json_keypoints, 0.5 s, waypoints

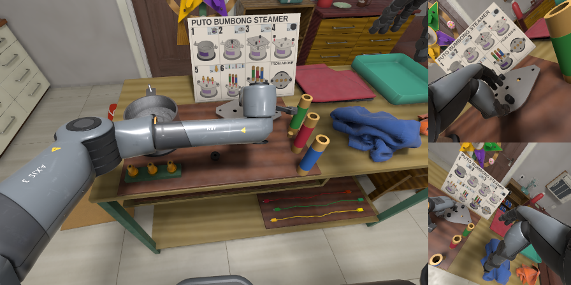R 495 -382 1162, 0 0 -100, 100 0 0, 96, tips 17 -13 122, 29 106 124, 6 107 125, -18 107 121. L 619 -160 881, 23 -2 -97, -97 11 -23, 47, tips 16 -15 123, 26 -79 125, 6 -79 124, -15 -79 121. Camera 127 -5 1326, 64 -4 -77, -6 -100 0
{"right": {"points": [494.9, -381.9, 1281.6, 436.9, -381.8, 1161.6, 552.9, -381.8, 1161.6], "thumb": [16.8, -12.7, 121.9], "index": [29.1, 105.9, 123.5], "middle": [5.6, 107.0, 124.6], "ring": [-18.0, 106.8, 121.1]}, "left": {"points": [591.3, -157.9, 997.8, 586.3, -156.7, 873.3, 651.1, -164.0, 888.7], "thumb": [16.4, -15.2, 123.1], "index": [26.4, -78.6, 124.7], "middle": [5.6, -78.9, 124.3], "ring": [-15.5, -79.1, 121.2]}}

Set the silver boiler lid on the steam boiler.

{"right": {"points": [494.7, -382.1, 1281.6, 436.7, -382.0, 1161.6, 552.7, -382.1, 1161.6]}, "left": {"points": [589.8, -159.8, 961.8, 586.6, -158.7, 837.7, 647.8, -165.7, 852.2], "thumb": [16.9, -18.0, 123.1], "index": [26.4, -77.1, 124.7], "middle": [5.6, -77.4, 124.3], "ring": [-15.4, -77.0, 121.2]}}
